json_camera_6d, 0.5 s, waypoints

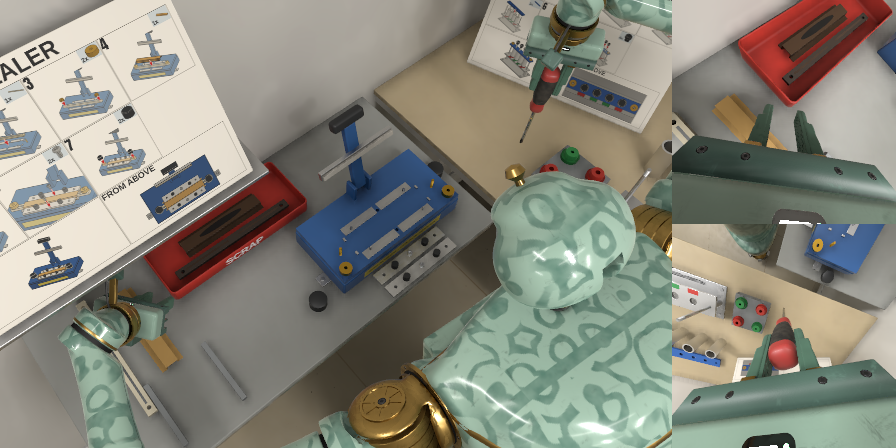R 361 -240 1066, 0 49 87, -95 -26 15, 29. L -320 139 1112, 18 -14 97, 97 19 -15, 31. Base. Camera 1096, 1 -49 -87
{"right": {"position": [0.361, -0.240, 1.066], "rotation": [-0.300, 0.831, -0.468, -0.954, -0.263, 0.146], "gripper": 0.029}, "left": {"position": [-0.320, 0.139, 1.112], "rotation": [0.166, -0.972, -0.168, 0.969, 0.192, -0.154], "gripper": 0.031}, "base": [0.000, 0.000, 0.000]}

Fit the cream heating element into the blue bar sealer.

{"right": {"position": [0.361, -0.241, 1.066], "rotation": [-0.300, 0.831, -0.467, -0.954, -0.263, 0.146], "gripper": 0.000}, "left": {"position": [-0.371, 0.213, 1.081], "rotation": [-0.420, -0.907, -0.015, 0.881, -0.412, 0.231], "gripper": 0.031}, "base": [0.000, 0.000, 0.000]}
